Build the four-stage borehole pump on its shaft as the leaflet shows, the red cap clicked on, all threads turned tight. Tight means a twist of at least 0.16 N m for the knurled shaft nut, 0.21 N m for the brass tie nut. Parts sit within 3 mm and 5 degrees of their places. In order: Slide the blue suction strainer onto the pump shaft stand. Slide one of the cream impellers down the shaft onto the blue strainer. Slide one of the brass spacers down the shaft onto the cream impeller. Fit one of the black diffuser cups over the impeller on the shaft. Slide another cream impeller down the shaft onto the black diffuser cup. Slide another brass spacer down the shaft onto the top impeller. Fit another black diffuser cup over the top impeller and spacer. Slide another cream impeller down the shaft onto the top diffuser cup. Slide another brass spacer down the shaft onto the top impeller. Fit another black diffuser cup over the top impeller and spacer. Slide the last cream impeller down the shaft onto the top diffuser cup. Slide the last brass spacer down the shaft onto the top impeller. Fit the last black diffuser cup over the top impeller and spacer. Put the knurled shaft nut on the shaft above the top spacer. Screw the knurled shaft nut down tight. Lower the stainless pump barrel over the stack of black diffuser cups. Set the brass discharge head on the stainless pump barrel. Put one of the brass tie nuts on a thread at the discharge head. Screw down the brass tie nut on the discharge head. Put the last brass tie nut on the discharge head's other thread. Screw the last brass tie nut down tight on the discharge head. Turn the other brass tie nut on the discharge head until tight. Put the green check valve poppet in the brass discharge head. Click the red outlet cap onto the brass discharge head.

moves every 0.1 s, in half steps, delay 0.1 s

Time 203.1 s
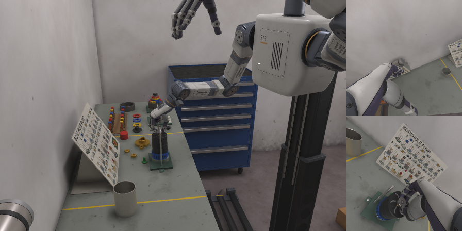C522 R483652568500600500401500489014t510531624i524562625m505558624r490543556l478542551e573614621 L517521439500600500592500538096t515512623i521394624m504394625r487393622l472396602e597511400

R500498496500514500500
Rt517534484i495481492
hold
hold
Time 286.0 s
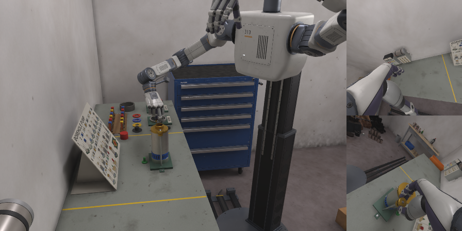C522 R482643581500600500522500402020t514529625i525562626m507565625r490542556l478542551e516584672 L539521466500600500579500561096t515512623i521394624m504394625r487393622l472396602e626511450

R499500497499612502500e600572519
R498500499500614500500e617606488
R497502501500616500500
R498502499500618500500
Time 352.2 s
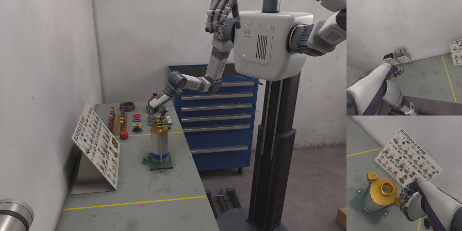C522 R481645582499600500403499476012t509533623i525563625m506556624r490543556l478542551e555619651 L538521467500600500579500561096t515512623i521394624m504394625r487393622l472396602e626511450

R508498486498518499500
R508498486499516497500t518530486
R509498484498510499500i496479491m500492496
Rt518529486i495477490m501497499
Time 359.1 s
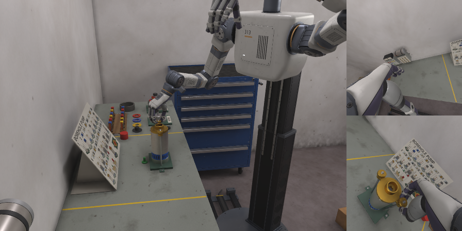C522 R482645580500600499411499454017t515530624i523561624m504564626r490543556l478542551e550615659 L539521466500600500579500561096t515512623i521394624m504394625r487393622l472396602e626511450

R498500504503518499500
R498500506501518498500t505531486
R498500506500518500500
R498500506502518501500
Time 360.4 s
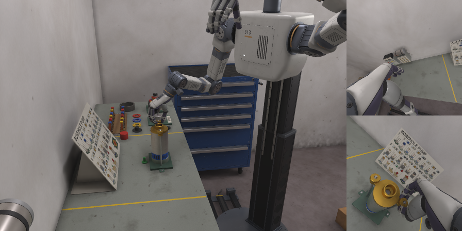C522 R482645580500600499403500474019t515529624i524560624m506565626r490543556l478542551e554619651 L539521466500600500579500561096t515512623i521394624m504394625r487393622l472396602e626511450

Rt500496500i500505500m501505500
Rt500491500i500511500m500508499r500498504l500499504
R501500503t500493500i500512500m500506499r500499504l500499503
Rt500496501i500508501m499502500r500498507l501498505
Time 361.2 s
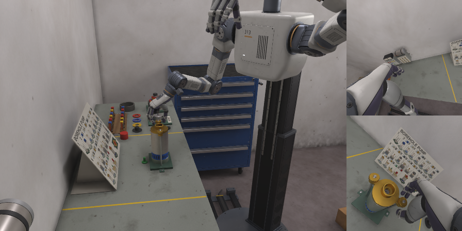C522 R482645581500600500403500474037t515520625i524573626m506573626r490541564l478541557e554619651 L539521466500600500579500561096t515512623i521394624m504394625r487393622l472396602e626511450

hold
Rr500500501l501500501
R500500500500490500500t500503500i500498500m500498499l501499502
R500500500500470500500t501507499i499496499m500495498r500500499l501499500
R499500502500446500500t500502500i500498500m500498500r500500501l500499501
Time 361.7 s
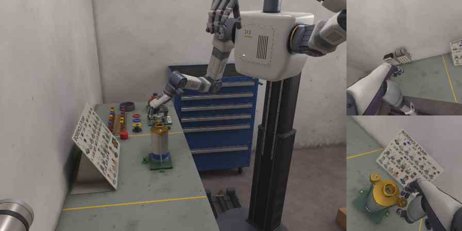C522 R482645581500600500406500466032t515524624i524571625m506571625r490541565l479539559e553618654 L539521466500600500579500561096t515512623i521394624m504394625r487393622l472396602e626511450

R499500502500424500500t500499500i500501500m500501500
R499500502500418500500m500502501r500500501l500500501
R499500502498430499500i500501500
R500500500498454499500
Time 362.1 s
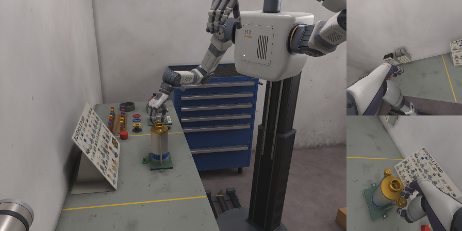C522 R482645581500600500435500424034t515523624i524571625m506571625r490540566l479539560e541605669 L539521466500600500579500561096t515512623i521394624m504394625r487393622l472396602e626511450

R501500498498478499500
hold
hold
R499500502500500500500
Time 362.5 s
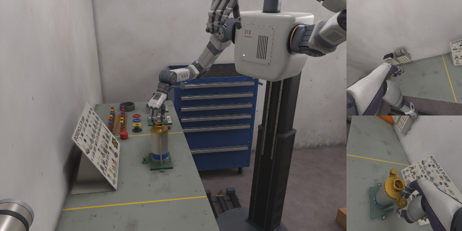C522 R482645581500600499442500418034t515523624i524571625m506571625r490540566l479539560e538603671 L539521466500600500579500561096t515512623i521394624m504394625r487393622l472396602e626511450

hold
hold
hold
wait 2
R499500502t500504500i500495500m500495500
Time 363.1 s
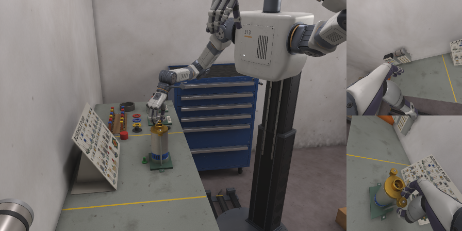C522 R482645581500600499442500418034t515523624i524571625m506571625r490540566l479539560e538602671 L539521466500600500579500561096t515512623i521394624m504394625r487393622l472396602e626511450

hold
Rt500504500i500495500m500495500
Rt500503500i500495500m500495500
Rt500503500i500495500m500495500
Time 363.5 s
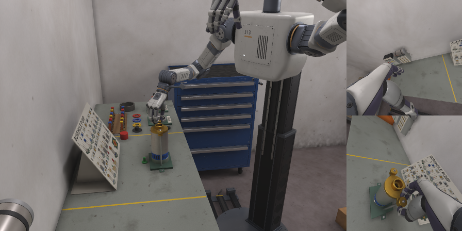C522 R482645581500600499442500418022t515527624i524565626m506565626r490540566l479539560e538602671 L539521466500600500579500561096t515512623i521394624m504394625r487393622l472396602e626511450

Rt500503501i500500499m500497500
R500500500t500505499i499496499m500497498
Rt501518494i498490497m500491496r500500497l500501498
Rt503529488i498484495m499485493l501500497
Rt502523492i498487496m499488495r500500497l501501497
Ri498486496m500488495r500500497l501501497
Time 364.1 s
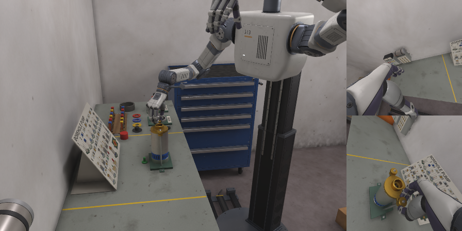C522 R482645581500600499442500418018t515530624i524564625m505562625r490540563l479539557e538602671 L539521466500600500579500561096t515512623i521394624m504394625r487393622l472396602e626511450

Rt503523492r500500497
Rt503524491m500488495r500500497l500500498
R500498500500506500500r500500497l500500498
R502498501500512500500
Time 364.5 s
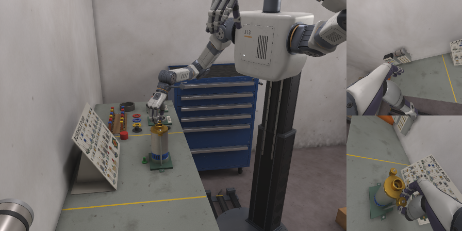C522 R481645581500600499441500419018t515530624i524564625m506562625r490540560l479540554e539603671 L539521466500600500579500561096t515512623i521394624m504394625r487393622l472396602e626511450

R502498501500516500500r500501497l500501498
R500500500500516500500
R500500500500516500500
R500498500502518501500t505528489i498485495m499486494r500501499l500501499
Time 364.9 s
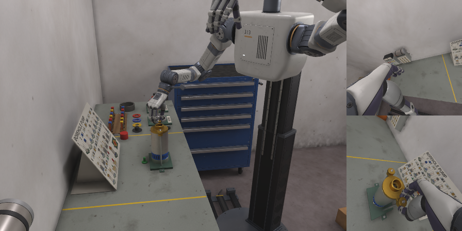C522 R482645581500600499433499426018t513530624i524563625m506562625r490541557l478541552e542606669 L539521466500600500579500561096t515512623i521394624m504394625r487393622l472396602e626511450

R500500500502518501500t506531487i497484494m499485493
R500500500500516500500t507533485i497483493m499484492r499501499
R500498500500516500500t508533486r499501499
R499498502500518500500t509533486
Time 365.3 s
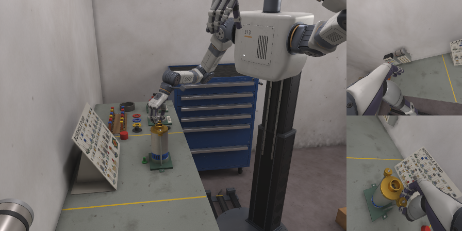C522 R482645581500600499425499434017t511530624i524562625m505562625r490542556l478542551e545609666 L539521466500600500579500561096t515512623i521394624m504394625r487393622l472396602e626511450

R499498502500518500500t510532486
R499498502500518500500
R500498500500516500500t511533485
R500498500500516500500
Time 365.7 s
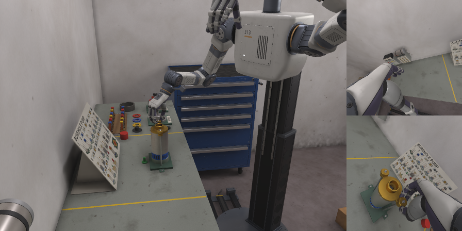C522 R482645581500600499418499443017t510530623i525562625m505563625r490543556l478542551e548612663 L539521466500600500579500561096t515512623i521394624m504394625r487393622l472396602e626511450

R500498500500518500500t513533485
R500498500500518500500
R500498500500518500500
R501498498501518498500t514532485i496482493m501485493
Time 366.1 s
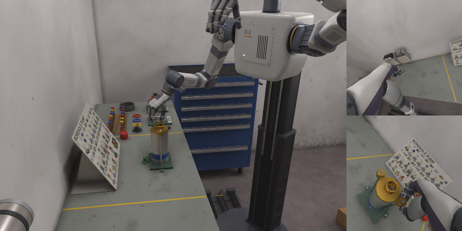C522 R481645582500600499412499453015t511532623i525563625m505560624r490543556l478542551e550614660 L539521466500600500579500561096t515512623i521394624m504394625r487393622l472396602e626511450

R502498496501518498500m501487495
R502498496500516500500
hold
Rt515532485i495480493m499487494
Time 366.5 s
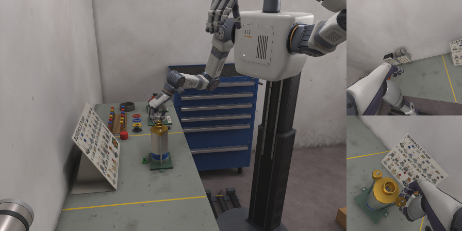C522 R481645582500600499407499462015t510531623i525563625m506560625r490543556l478542551e552616656 L539521466500600500579500561096t515512623i521394624m504394625r487393622l472396602e626511450

hold
Rt517532485i495480492
hold
Rt509517494i498489496m500494497
Rt500501500i501500500m501500500
Rt500498500i500502500m500502500
Rt501497500i499505500m500504500
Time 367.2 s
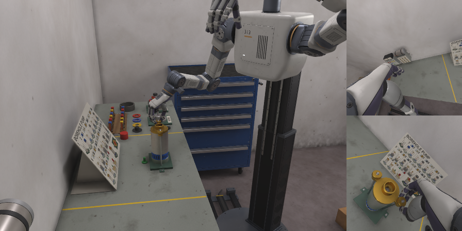C522 R481645582500600499407499462018t509529623i526564625m506561625r490543556l478542551e552616656 L539521466500600500579500561096t515512623i521394624m504394625r487393622l472396602e626511450

Rt503491500i500510500m500511500r500499502l500499501
Rt505490500i499509500m500513500r501497503l501497503
Rt504493501i499504500m501510500r500498506l500499503
Rt503498501m501503500r500499504l501499505
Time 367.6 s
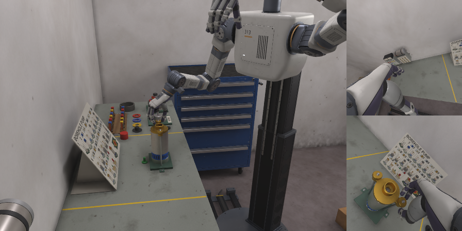C522 R482644581500600499407499462038t513520624i525574626m506573625r490540559l478540553e552616656 L539521466500600500579500561096t515512623i521394624m504394625r487393622l472396602e626511450

Rt501501501r500500503
Rt501502500m500498500r500500502l501499504
Rr500500502
Rr500500502
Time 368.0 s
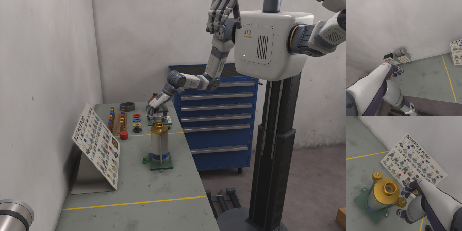C522 R482644581500600499407500462037t515521624i524573626m506573625r490540564l479539559e552616656 L539521466500600500579500561096t515512623i521394624m504394625r487393622l472396602e626511450

Rr500500502l500500501
R500500500500498500500i500499500r500500502
R500500500502480501500t500505500i499497500m500498500r500500501
R500500500502458501500t501500500i500499500m500501500
R500502500500434500500t500506499i500497499m500498499
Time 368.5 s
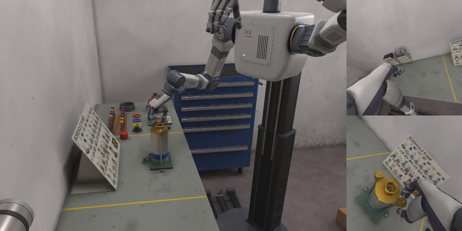C522 R482644581500600500413500450033t515523624i523571626m506572625r490540566l479539559e549614660 L539521466500600500579500561096t515512623i521394624m504394625r487393622l472396602e626511450

R499502502498420499500t500499500i501500500m500499500
R499500502498424499500
R499498502500440500500m500500501
R500498500500466500500i499500500
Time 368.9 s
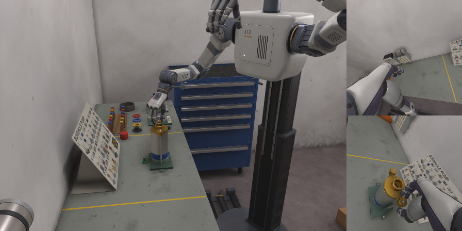C522 R482645581500600500448500415033t515523624i524571625m506571625r490540566l479539559e536600672 L539521466500600500579500561096t515512623i521394624m504394625r487393622l472396602e626511450

hold
hold
R500500500
hold
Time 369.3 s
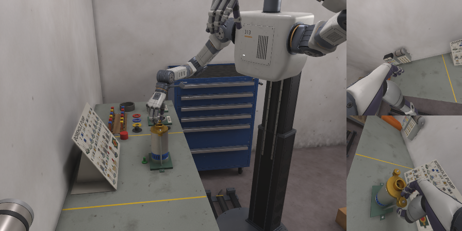C522 R482644581500600500453500412033t515523624i523571625m506571625r490540566l479539559e535598673 L539521466500600500579500561096t515512623i521394624m504394625r487393622l472396602e626511450

hold
hold
hold
R502500501t500504500i500495500m500495500
hold
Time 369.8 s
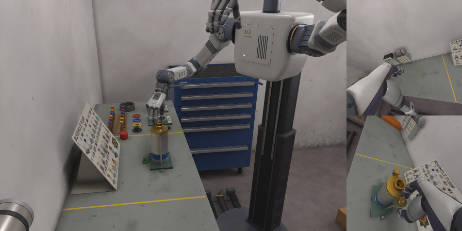C522 R482645581500600500453500412033t515523624i523571625m506571625r490540566l479539559e535598673 L539521466500600500579500561096t515512623i521394624m504394625r487393622l472396602e626511450

Rt500504500i500495500m500495500
Rt500504500i500495500
Ri501500500m500500499
Rt500504500
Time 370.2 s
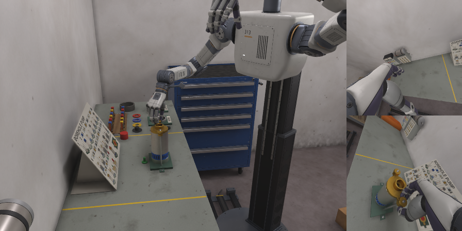C522 R482645581500600500453500412023t515528624i524566626m506567626r490540566l479539559e535598673 L539521466500600500579500561096t515512623i521394624m504394625r487393622l472396602e626511450

Rt500505499i500495499m500496499
R500500500t501517495i498488497m500489497r500501498l500500498
Rt502523492i498485496m499486496r500500497
Ri498487496m499487495r500500497l501500497
Rt503523491r500500497
Rr500500497l501501498
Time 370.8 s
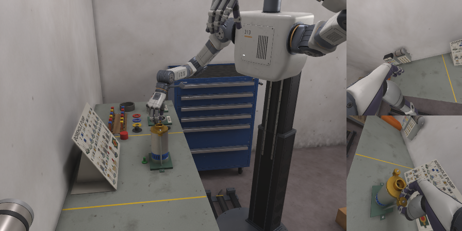C522 R482645581500600500453500412018t515531624i525563625m505564625r490540562l479539556e535598673 L539521466500600500579500561096t515512623i521394624m504394625r487393622l472396602e626511450

Rr500500497l501500498
R500500500500506500500i497488496r500500497l500500498
R500500500500512500500
R500500500500516500500r500501497l500500498
R500500500500518500500t504526490i498486495m500487495l500501498
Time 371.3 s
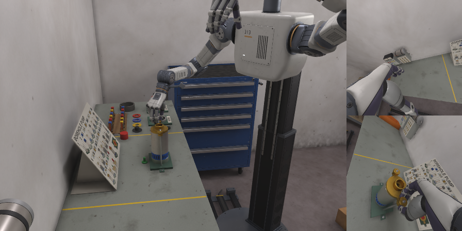C522 R482645581500600500448500414018t514531624i524563625m505564625r490540559l479540554e537600672 L539521466500600500579500561096t515512623i521394624m504394625r487393622l472396602e626511450

R497500501500518500500t505529488i497484495m500485494
R497500501500516500500t506532486i497483494m500484493r499501499l500501499
R497500501500516500500l500501499
R497500501500518500500r500502499
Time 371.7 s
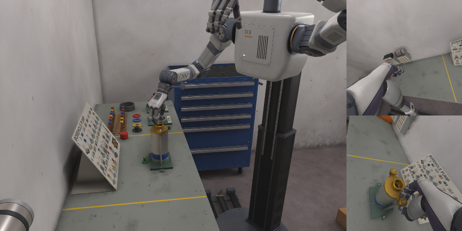C522 R482645581500600499439499421017t512531623i525562625m506564625r490541557l478541552e540603671 L539521466500600500579500561096t515512623i521394624m504394625r487393622l472396602e626511450

R497500501500518500500t508532486l500501499
R497500501500518500500
R497500501502516501500
R497500501502516501500t510532486
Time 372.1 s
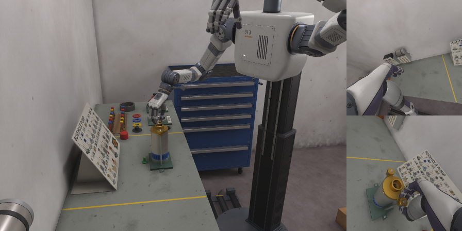C522 R482645581500600499430499429017t511531623i525562625m506564625r490543556l478542551e543606668 L539521466500600500579500561096t515512623i521394624m504394625r487393622l472396602e626511450

R497500501500518500500
R497500503500518500500t512533486
R497500501500518500500
R497500501502518501500t514533485i496483493
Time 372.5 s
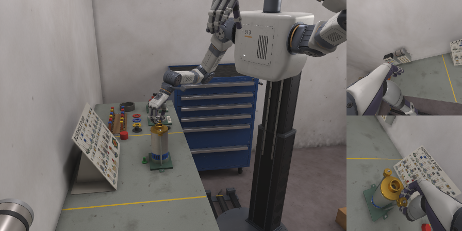C522 R482645581500600499423499437017t510531623i525562625m506564625r490543556l478542551e546609665 L539521466500600500579500561096t515512623i521394624m504394625r487393622l472396602e626511450

R497500501500518500500
R498500499501518498500
R500500500501518498500
R500500500500516500500t515533485i495483493
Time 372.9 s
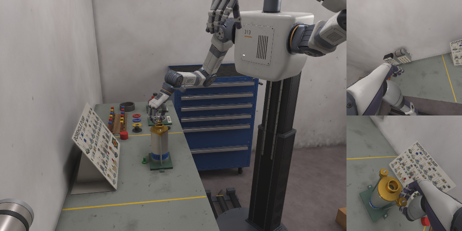C522 R482645581500600499416500446016t510531623i526562625m506564625r490543556l478542551e548612662 L539521466500600500579500561096t515512623i521394624m504394625r487393622l472396602e626511450

R501500498500510500500
hold
Rt517533485i495482493
R500500500500502500500
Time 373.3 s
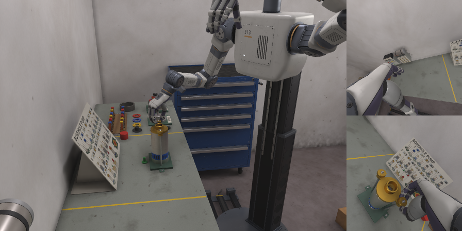C522 R482645581500600499413500451017t510531623i525562625m506564625r490543556l478542551e549613661 L539521466500600500579500561096t515512623i521394624m504394625r487393622l472396602e626511450

hold
Rt510518495i498490497m500492497
Rt500501500i501499500m500499500
Rt500498500i501502500m500502500
Rt501496500i501504500m500504500
Rt503490500i500510500m500510500r500499502l500499501
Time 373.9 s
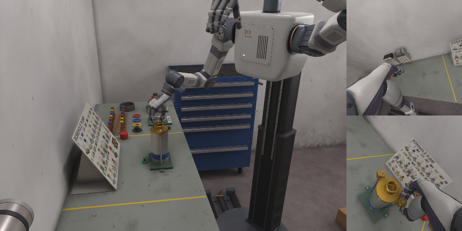C522 R482645581500600499413500451021t508529624i525564626m506565625r490543556l478542551e549613661 L539521466500600500579500561096t515512623i521394624m504394625r487393622l472396602e626511450

Rt505490500i500510499m500510500r500497503l501497503
Rt504494500i499509499m500504500r500498506l500499504
Rt503499501i499503500r500499504l500499503
Ri499499501l500501504
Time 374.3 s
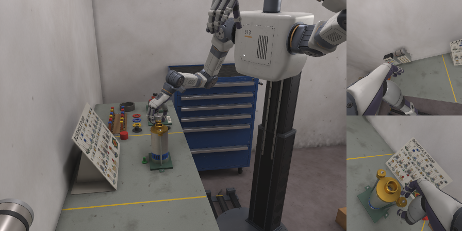C522 R482645581500600499412500452040t513519624i524575625m506574625r490540560l478540554e549613660 L539521466500600500579500561096t515512623i521394624m504394625r487393622l472396602e626511450

Rr500500502l501499504
Rt501501500l501499504
R500500500i500498500r500500502
Rr500500502
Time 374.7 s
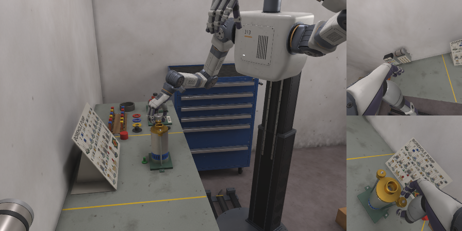C522 R482645581500600499412500452037t515521625i524573626m506573625r490540564l479539559e549613660 L539521466500600500579500561096t515512623i521394624m504394625r487393622l472396602e626511450

R500498500r500500502
R501482498r500500502
R500466494500496500500
R502456479500488500500
R505458461500476500500
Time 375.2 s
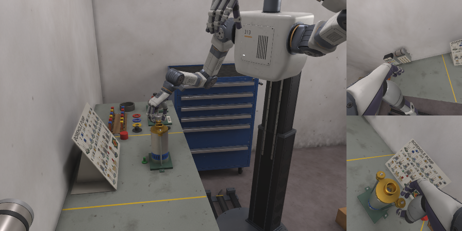C522 R482640580500600499413500450037t515521624i524572626m506573625r490540566l479539559e546613660 L539521466500600500579500561096t515512623i521394624m504394625r487393622l472396602e626511450

R509472437500462500500
R511488420500452500500
R512498412500446500500
R512504414500448500500
